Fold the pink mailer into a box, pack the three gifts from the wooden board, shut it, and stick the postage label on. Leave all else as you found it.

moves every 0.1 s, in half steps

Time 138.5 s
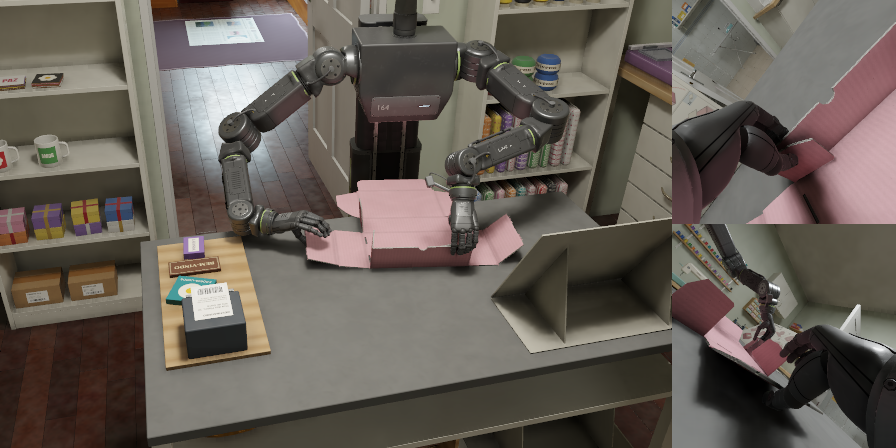C531 R493737617577560478558420483050t512508604i518571605m503571605r490571602l477573592e437702697 L574731599501600500504500600012t511475605i518449606m503451606r490452602l477448591e637677665

Lt501510500i500490500m500488500r500489500l500491500
Rt501501500 Lt502517499i500486500m500487499r500485500l499486500
Lt502523498i500483499m500483499r500483500l499483500
Lt502525498i500482500m501484500r500481500l500485500
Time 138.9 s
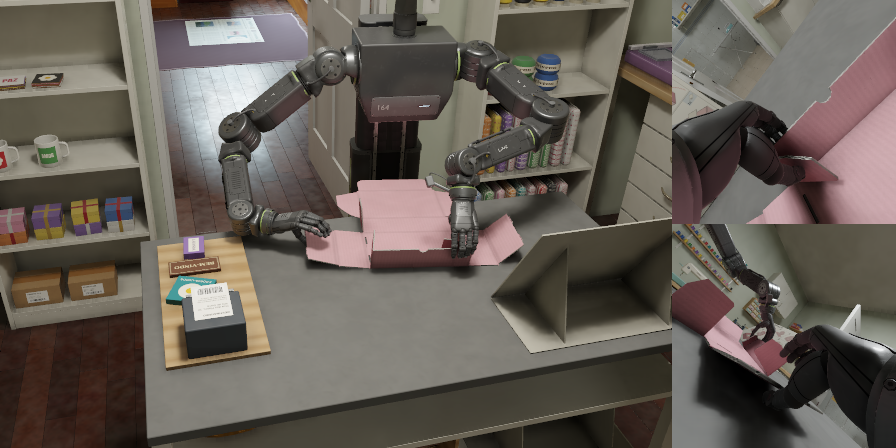C531 R493737617577560478558420483050t513508604i518571605m503571605r490571602l477573592e437702697 L574731599501600500504500600048t513495604i518433605m503435605r489434603l476431592e637676665

Lt500517500i500482500m501481500r500484500l501486498
Lt500512500i500483500m500480500r500482499l501488496
Li500488499m500484500r500484499l500488494
Li500493498l499493496
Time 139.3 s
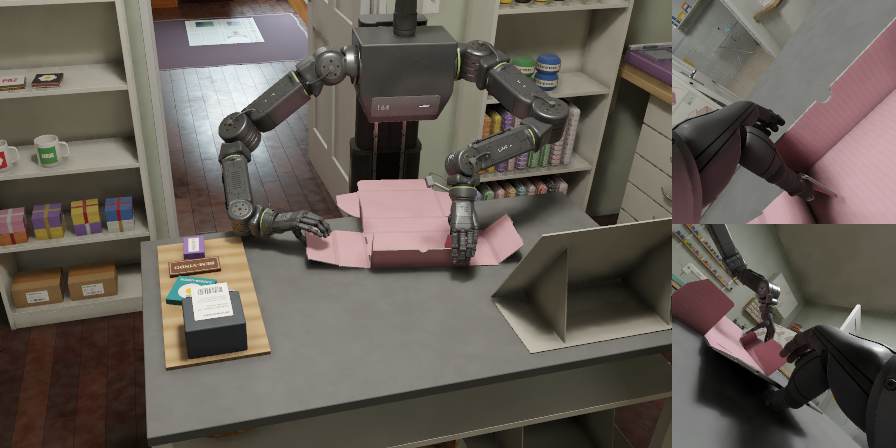C531 R493737617577560478558420483050t513508604i518571605m503571605r490571602l477573592e437702697 L574731599501600500504500600081t513510603i518413605m503412606r489412602l477416588e637676665

Lt500501500r500495500l499495497
hold
hold
hold
L502500506
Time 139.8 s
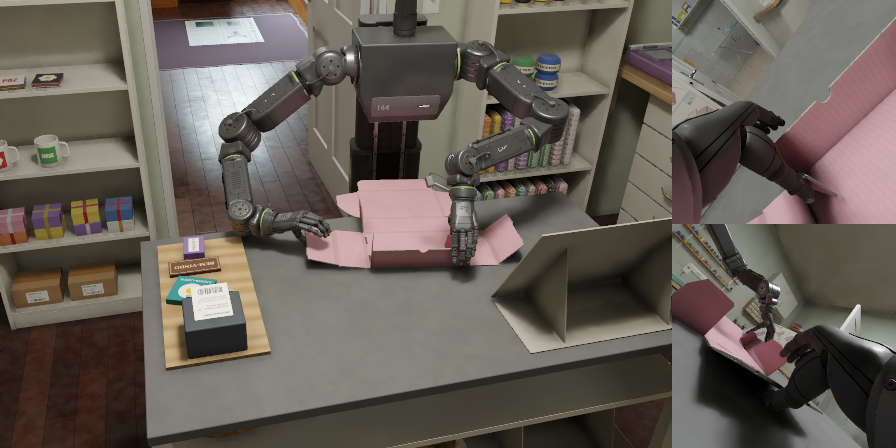C531 R493737617577560478558420483050t513508604i518571605m503571605r490571602l477573592e437702697 L574731599501600500504500600081t513511603i518414605m503411606r489410602l477415587e637676665

L505500512500504500500
L507500515500506500500
L507500515500508502500
L507500515500508502500
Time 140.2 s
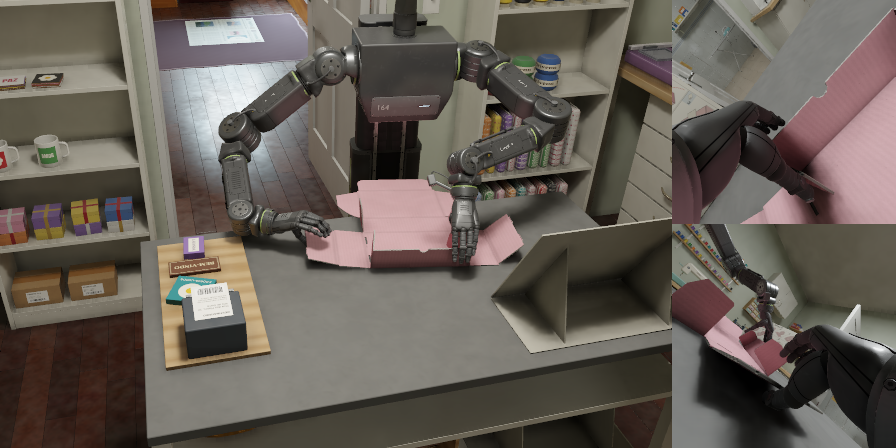C531 R493737617577560478558420483050t513508604i518571605m503571605r490571602l477573592e437702697 L575732601500600500508500600081t513511603i518414605m503411606r489410602l477415587e639677667

L507500515500508500500
L513498517500508500500
L519496516500508500500
L524494518500508500500
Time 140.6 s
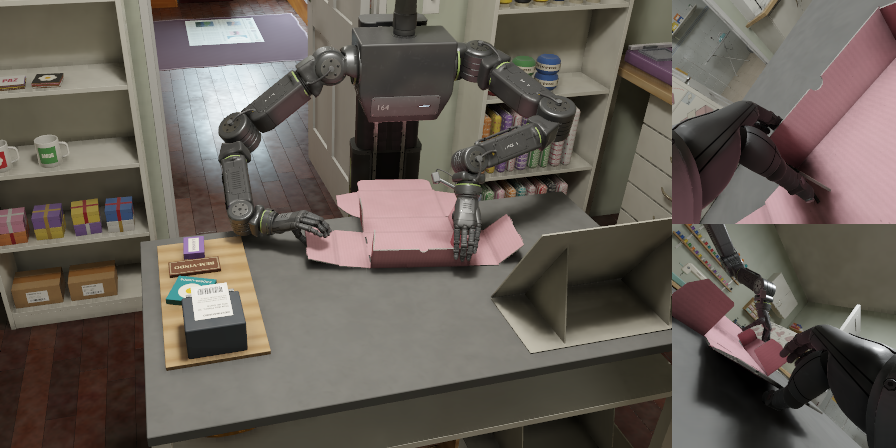C531 R493737617577560478558420483050t513508604i518571605m503571605r490571602l477573592e437702697 L577731604500600500513500599081t513511603i518414605m503411606r489410602l477415587e642676668

L527492516500506500500
L527494516500508500500e525490516
L527494516500508500500e525488516
Rt499500500 L523482514500510500500e525484516
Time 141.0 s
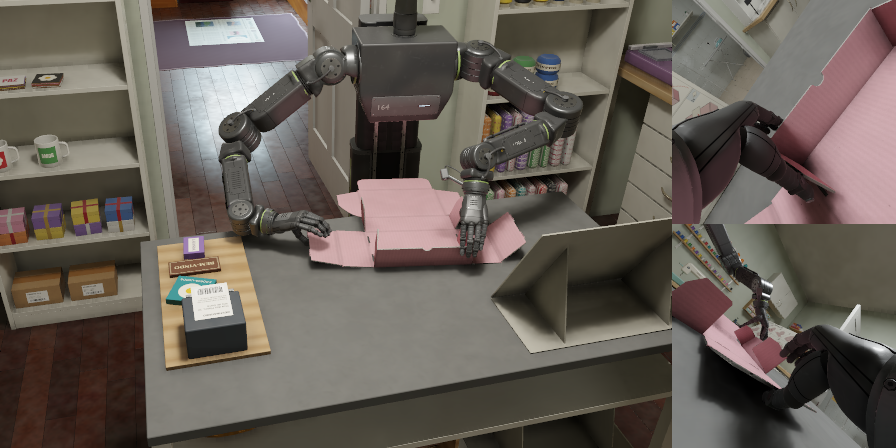C531 R493737617577560478558420483050t513508604i518571605m503571605r490571602l477573592e437702697 L581730606501600500517500598081t513511603i518414605m503411606r489410602l477415587e647675671

L521466510500512500500e525476514
L519452509500516500500
L515446507500518500500
L488452525500532500500
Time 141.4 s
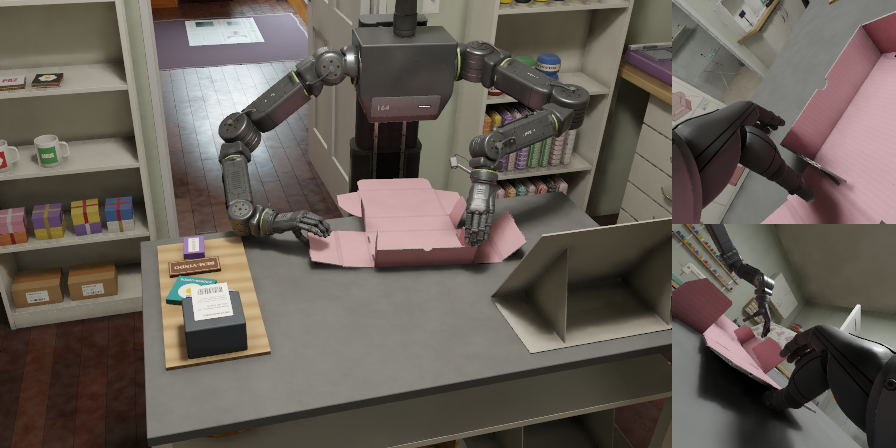C531 R493737617577560478558420483050t512508604i518571605m503571605r490571602l477573592e437702697 L584723607501600500527500596081t513511603i518414605m503411606r489410602l477415587e651671674

L452466548502550500500
L423476568502566500500
Rt501500500 L408482578502574500500
L402486578502576500500
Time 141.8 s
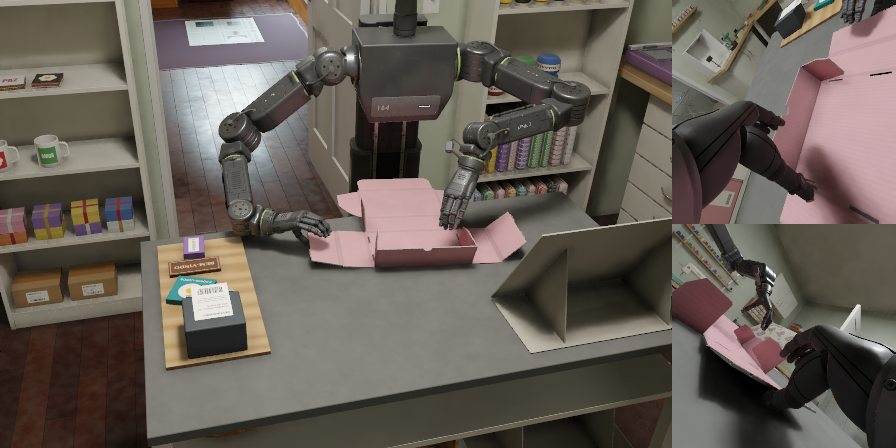C531 R493736617577560478558420483050t512508604i518571605m503571605r490571602l477573592e437702697 L571718618501600500561499579081t513511603i518414605m503411606r489410602l477415587e651668674

L400488574502576498500e461490469
L395498565502576498500e447492460
L390508555502578498500
L385524539504576500500
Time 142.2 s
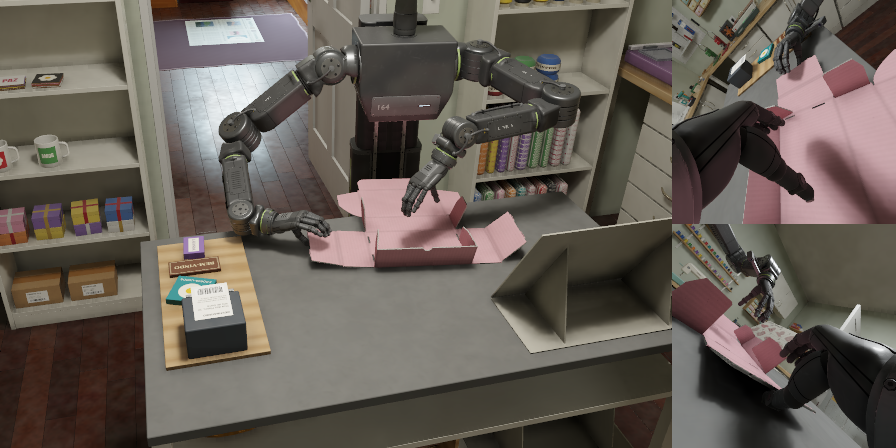C531 R493736617577560478558420483050t513508604i518571605m503571605r490571602l477573592e437702697 L553719629504600500590497543081t513511603i518414605m503411606r489410602l477415587e643667667

L386536523504572500500
L388550509502554502500
L394562503500530502500
L416580501e412546479
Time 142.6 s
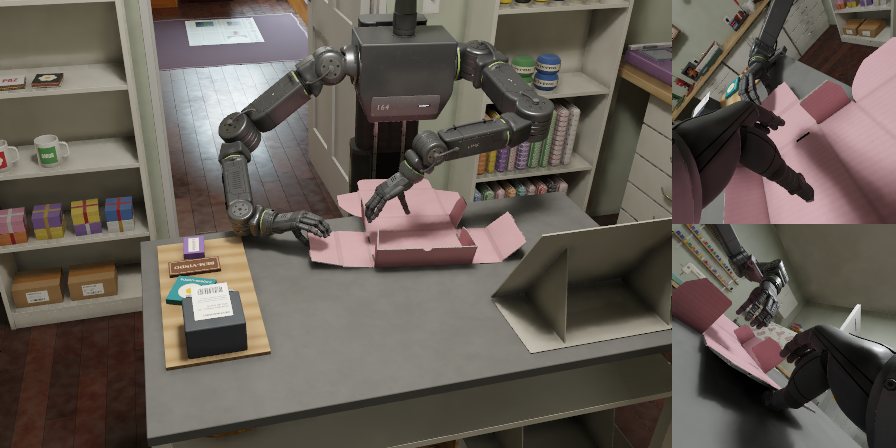C531 R493737617577560478558420483051t513508604i518571605m503571605r490571602l477573592e437702697 L533728630504600501599496515081t513511603i518414605m503411606r489410602l477415587e626673660

L440596501
L468582501
L488550501
hold
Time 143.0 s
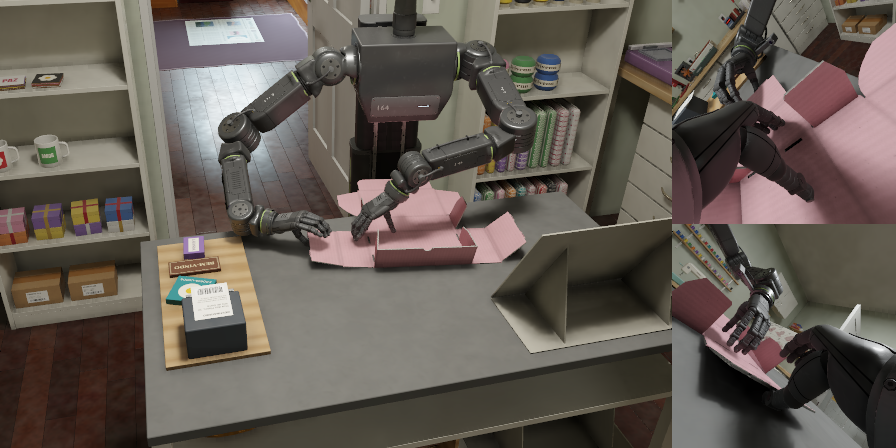C531 R493737617576560478558420483051t513508604i518571605m503571605r490571602l477573592e437702697 L527740630504600501599496515081t513511603i518414605m503411606r489410602l477415587e617680659

hold
hold
Re508496495 L502508504500498500500
Rt499500500 L502516506500496500500
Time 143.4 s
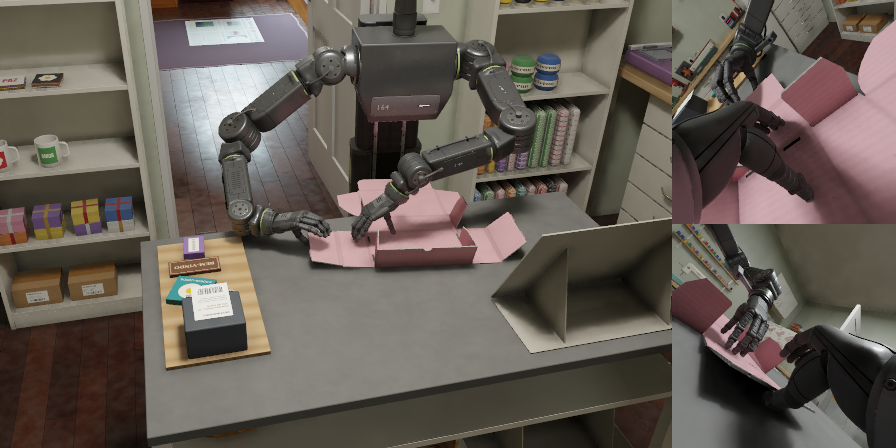C531 R493736617577560478558420483051t513508604i518571605m503571605r490571602l477573592e437702697 L527741630503600501599496516081t513511603i518414605m503411606r489410602l477415587e617681659

L505524508500494500500
L505524508m500500499
R509498507500498506500t500501500 L504518506
R517498511503494512500
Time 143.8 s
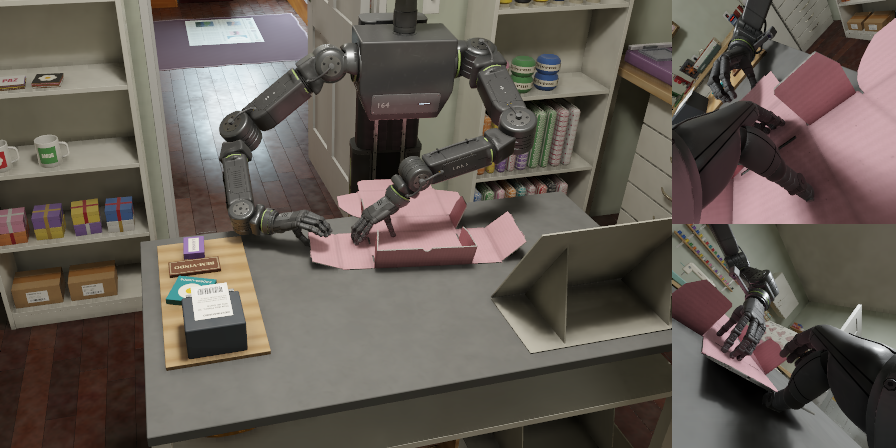C531 R494736618576562478559421483052t511507604i518571605m503571605r490571602l477573592e437701696 L528743631502600500598498518081t513511603i518414605m503409604r489410602l477415587e617682660

R527500510503494516500t501502500e498496498 L504512504i500496499
R533500507505496516500e500500502 Li500495498m501502502
R529498512t502503500e499504510
R524492520e495504516 Li500495498m501503503
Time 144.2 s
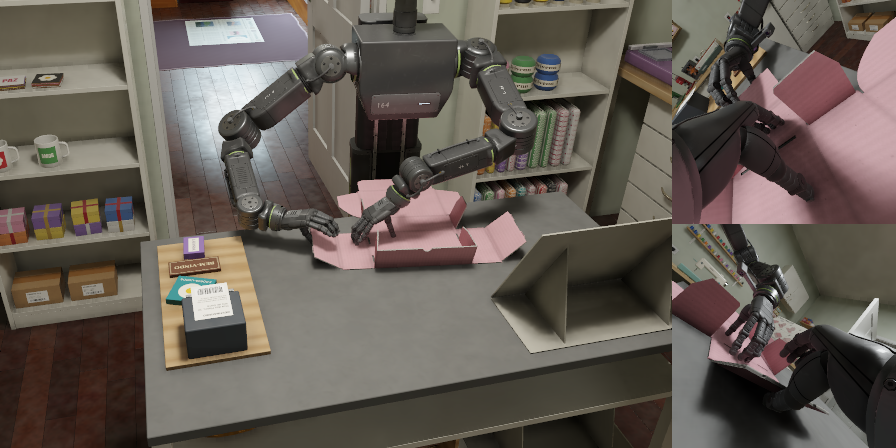C531 R498737620571568482566427483051t511507604i518571605m503571605r490571602l477573592e437701697 L528744631501600500598499518081t513511603i518413605m503409604r489410602l477415587e618682660

R518486521497500492500t503503501e504518522
R515480513495500482500e516532521 Li500495498
R517478507494502476500e526540518 Li500498499m501504503
R519478507494502476500e525538514 Li500499500
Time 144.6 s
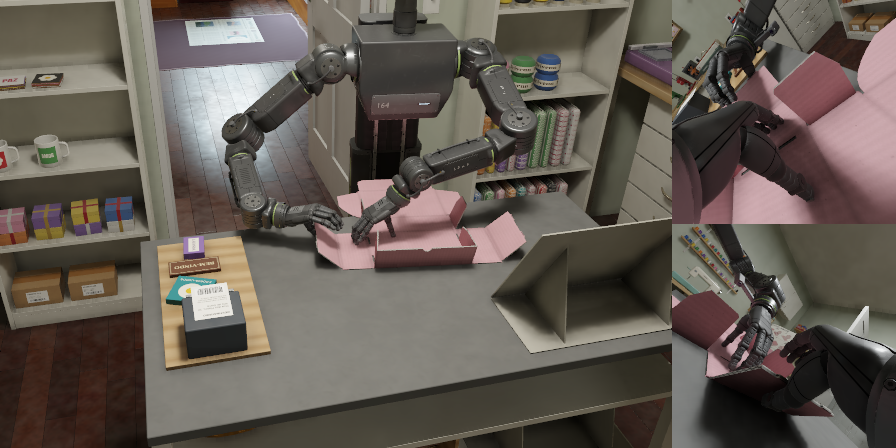C531 R501734622577561480559420484053t512505605i518571605m503571605r490571602l477573592e438705700 L528743631501600500598499518081t513511603i518412604m503409605r489410602l477415587e618682660

R523480506494500480500e525534512
R527482506497500484500t503506500e523530508 Li500499500m502504502
R531484506t504507500e521526506
R532488503500500494500e518522505
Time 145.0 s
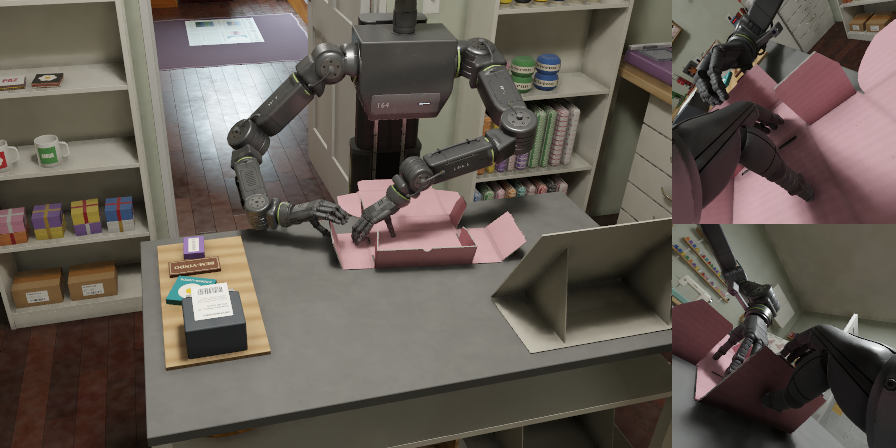C531 R505730622581554478552416486052t512507605i518571605m503571605r490571602l477573592e442710702 L528743631500600499598500518081t513511603i518411604m503409605r489410602l477415587e618682660

R532492503t504506500e518520505
R528496504t504506500e516518503
Re512512503
R508498501500500500500 Lm501505502
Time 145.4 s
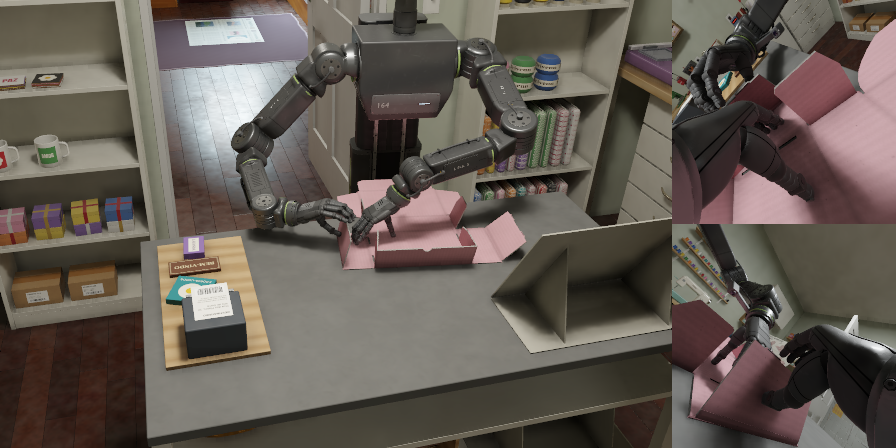C531 R508730623582553478552415486051t513507605i518571605m503571605r490571602l477573592e444712703 L528743631500600499598500518081t513511603i518412605m503409605r489410602l477415587e618682661

R488498501500500502500e504506502
R470500498500500504500t503506500e504506504
R457510495503500512500e500502502
R455520494506500520500 Lm502506502
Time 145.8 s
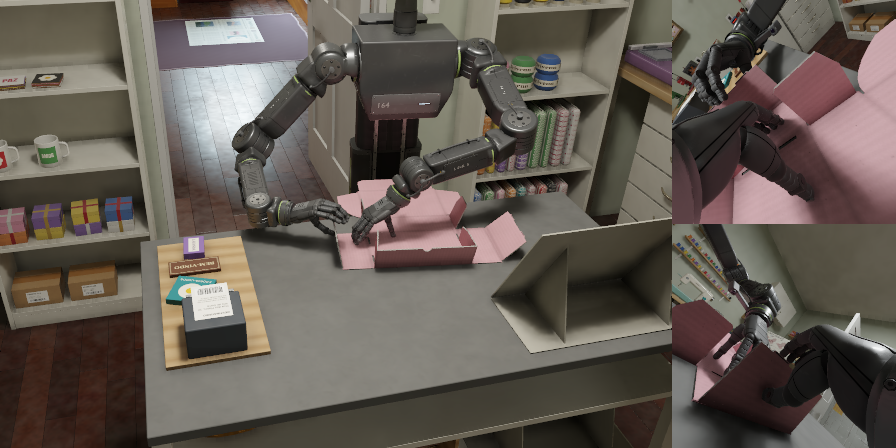C531 R503731622579557479555418486047t514511605i518571605m503571605r490571602l477573592e445713704 L528743631500600499598500518081t513511603i518412605m503409605r489410602l477415587e618682660

R463524493506500524500t501502499
R472524496506500522500
R484516497503500516500t499498500
R494508500t498496501
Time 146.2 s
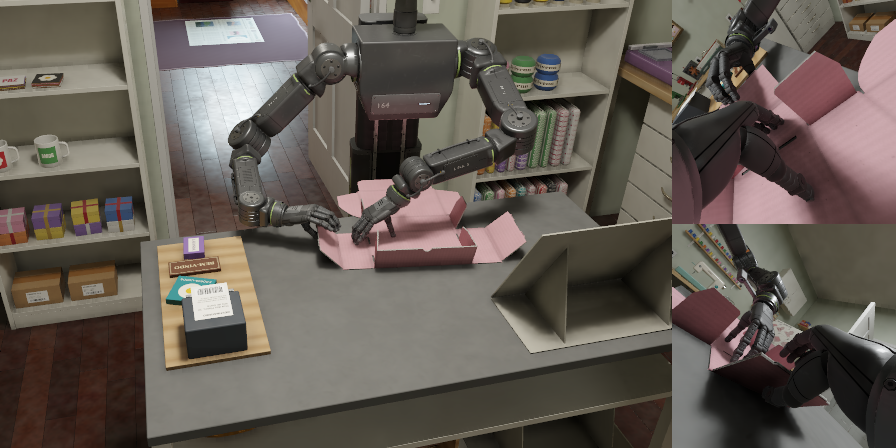C531 R498735621572566481564425483047t515512604i518571605m503571605r490571602l477573592e442710702 L528743631500600499598500518081t513511603i518412605m503409605r489410602l477414587e618682660

Lm502507502
Rt498497500
hold
Rt499496500i500503500m500503500r500503500l500503500 L502510504
R502498498502502502500t500491500i500508500m500508500r500509500l500507498 L504496504
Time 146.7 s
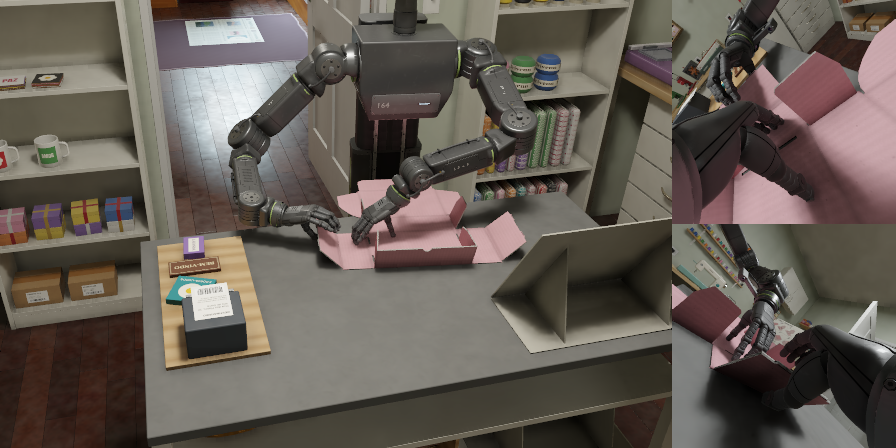C531 R498735621572567481565426483053t512506605i518572605m503572605r490573602l477575592e442710702 L528743631501600499598499518081t513511603i518412605m503410605r489410602l477414587e618682660

R504498496502502504500t500488500i500512500m500512500r500513500l500509497 L504480504
R505496494t500490500i500510500l500507497 L502472504502500494500m502507502
R508494495500502504500 L508468503m500502500
R508494495500502504500 L539482511500500500500m498496499
